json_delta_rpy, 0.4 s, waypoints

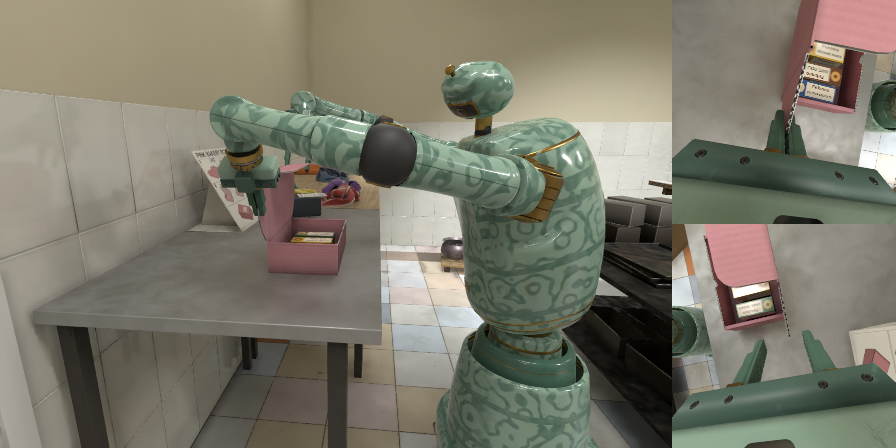R 657 -162 1023, 4 43 -90, 100 1 5, 51. L 661 198 966, 0 -47 -88, -100 -1 1, 2. Base. Camera 406 957 1131, 11 -96 -25, -99 -12 0

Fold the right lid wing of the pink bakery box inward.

{"right": {"position": {"x": 5.0, "y": 16.0, "z": -58.0}, "rotation": {"roll": 2.2, "pitch": 2.9, "yaw": 0.1}}, "left": {"position": {"x": -0.2, "y": 0.3, "z": 0.0}, "rotation": {"roll": 0.1, "pitch": -0.1, "yaw": -0.4}, "grip": 0.00}, "base": {"forward": 0.0, "left": 0.1, "turn_left": 0.0}}
